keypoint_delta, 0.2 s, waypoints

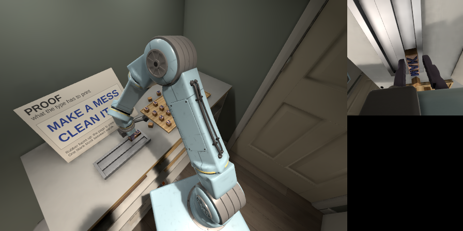R -210 593 374, 0 100 -1, -75 0 67, 34. Head -18 49. Camera 645, 0 75 66, 100 0 0

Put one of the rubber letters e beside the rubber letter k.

R503486506500500500500500500
